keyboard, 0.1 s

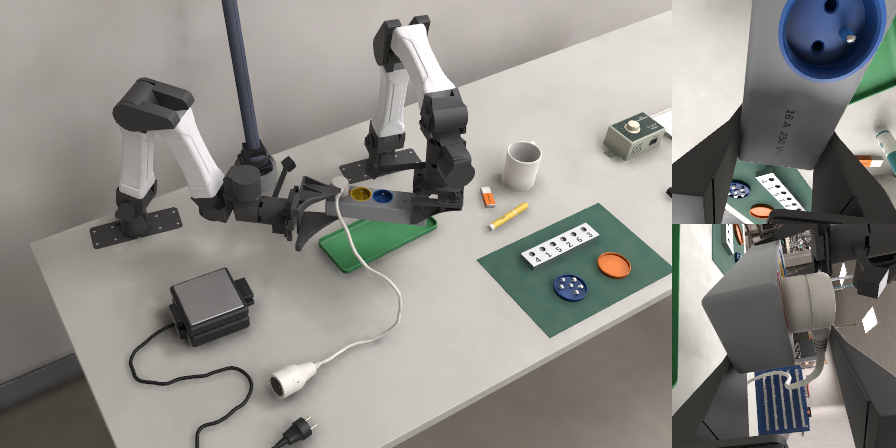R 16 1136 1152, 99 -1 -15, -1 -100 3, 69. L 181 1152 1151, 4 100 -3, 13 3 99, 58. Camera 1288, 1 72 69, 100 -2 0

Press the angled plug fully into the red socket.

R> f1 z6 L> x10
